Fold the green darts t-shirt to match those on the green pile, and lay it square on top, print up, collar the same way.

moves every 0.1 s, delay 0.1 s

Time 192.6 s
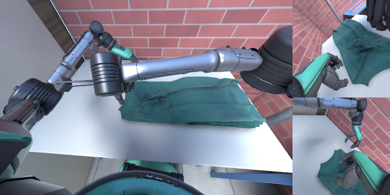C552 R474576310500600501491499600044t515517624i521576625m504576625r487577621l473579610e563525291 L474584365506600500400506507044t515483624i521423625m504424625r487424622l472421609e414557298 E510545

R500507499501512499500 L501505500
R499507499501513499500 L500506500
R499507500501514500500 L500506500
R499508500500514500500 L500507500
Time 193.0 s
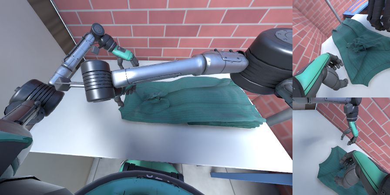C552 R474579310500600502511498599044t515517624i521576625m504576625r487577621l473579610e558526291 L474587365506600500400506507044t515483624i521423625m504424625r487423622l472421609e414558297 E510545

R500509500501515500500 L501507499500500499500
R500509499501515500500 L501507499
R500509499501516500500 L500507500
R499510499500516500500 L500507500
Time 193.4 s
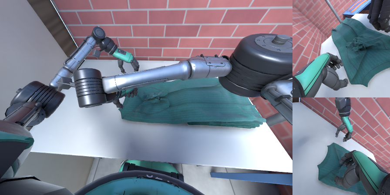C552 R474582310501600503530497595044t515517624i521576625m504576625r487577621l473579610e552529291 L474590365507600500400507507044t515483624i521423625m504424625r487423622l472421609e414560297 E510545

R499511500500516499500 L501508500
R499511500501516499500 L501507500500499499500
R499511500501515500500 L501508500
R499511499501513500500 L500507499
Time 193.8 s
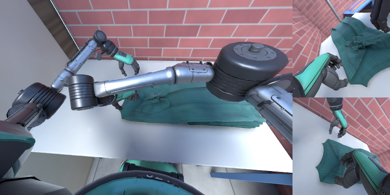C552 R474587310502600503550496587044t515517624i521576625m504576625r487577621l473579610e545532291 L475593365508600500400508506044t515483624i521423625m504424625r487423622l472421609e414561296 E510545

R499512499500512499500 L500507499
R499512499500512499500 L500507500
R499512499501512499500e488514496 L500508500
R499512499501511500500e489514496 L501508500499500499500
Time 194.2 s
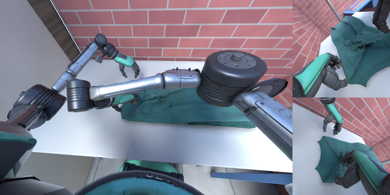C552 R473591310503600503564495577044t515517624i521576625m504576625r487577621l473579610e540536290 L475596365508600500400508506044t515483624i521423625m504424625r487423622l472421609e414562295 E510545

R499512500501510500500e489507497 L501507500
R499511500500510499500e489501498 L501506500
R499510500500510499500e488500497 L501506500
R499510499501510500500e489501497 L500506499
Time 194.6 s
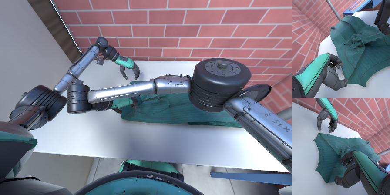C552 R473596310505600503574494567044t515517624i521576625m504576625r487577621l473579610e536538288 L475599365508600499401508506044t515483624i521423625m504424625r487423622l472421609e415563295 E510545

R498509499501509500500e490501497 L500505499
R499510499500508500500e491504497 L500506499
R499508500500507499500e492503497 L501504500500500499500
R500508500500507500500e493502498 L501504500
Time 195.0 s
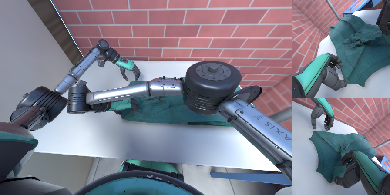C552 R472600310505600504581493558044t515517624i521576625m504576625r487577621l473579610e532539287 L475601365509600499401509506044t515483624i521423625m504424625r487423622l472421609e415564295 E510545

R500507499500506500500e494502498 L501504500
R500505499500505500500 L500503500
R500503499500503500500
hold
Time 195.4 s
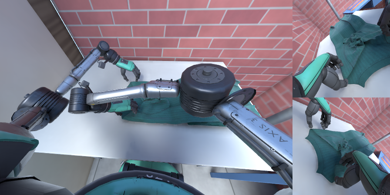C552 R472603309506600503585493552044t515517624i521576625m504576625r487577621l473579610e530540286 L475603365509600499401509506044t515483624i521423625m504424625r487423622l472421609e415564295 E510545

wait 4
L501499500
hold
hold
hold
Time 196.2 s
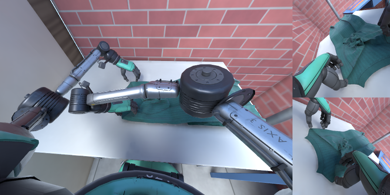C552 R472603309506600503585493552044t515517624i521576625m504576625r487577621l473579610e530540286 L476602365509600499401509506044t515483624i521423625m504424625r487423622l472421609e416564295 E510545

R500503500 L500502499
R500506500 L500506499
R500509500500501500500e500509498 L501509500
R500510500e500512498 L501510500501500500500
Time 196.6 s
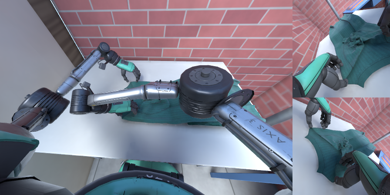C552 R472605310506600503585493552044t515517624i521576625m504576625r487577621l473579610e530542286 L476605365509600499401509506044t515483624i521423625m504424625r487423622l472421609e416565295 E510545

R500511501e500513497 L501511500
R500511500e500511497 L501511499
R500509500e500510497 L501509500
R501508500e500508498 L501508499
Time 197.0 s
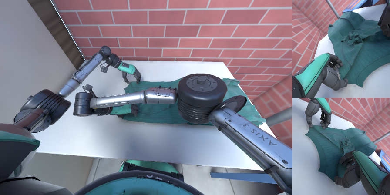C552 R472609310506600503586494551044t515517624i521576625m504576625r487577621l473579610e530547285 L476609365509600500401509506044t515483624i521423625m504424625r487423622l472421609e416566294 E510545

R501504500e500505499
hold
L500500500
hold
R500500500
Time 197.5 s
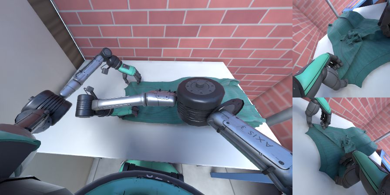C552 R472610310506600503586494551044t515517624i521576625m504576625r487577621l473579610e530548285 L476610365509600500401509506044t515483624i521423625m504424625r487423622l472421609e417567294 E510545

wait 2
R501500500 L500500500
R501501500 L500502500
R501502500 L500503500
R500503500 L501503500
R500503500 L501503500
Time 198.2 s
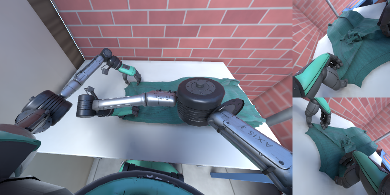C552 R472611310506600503586494551044t515517624i521576625m504576625r487577621l473579610e530548285 L476611365509600500401509506044t515483624i521423625m504424625r487423622l472421609e417567294 E510545

R500503500 L500503499
L500503499
R500502500500500499500 L500504500
R500503500
